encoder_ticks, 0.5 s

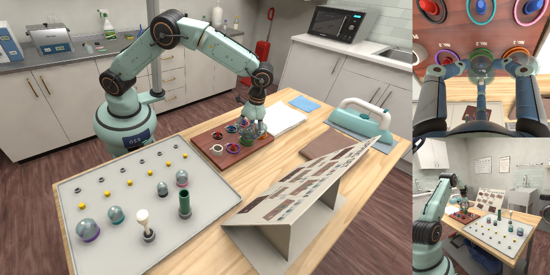R joints -35 36 70 -5 66 -23, 475 346 76, -2 1 -100, 50 87 -1, 47, tips 0 -31 146, 27 16 146, -27 16 146. Torso joints 204. Base. Camera 872 -198 588, -60 47 -65, 60 80 4
1646,2463,2839,1988,2804,1787,47,0,-31,146,27,16,146,-27,16,146,204,0,0,2048

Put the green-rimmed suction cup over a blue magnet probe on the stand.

1648,2473,2851,1987,2781,1787,32,0,-14,140,7,2,136,-7,4,137,204,0,0,2048
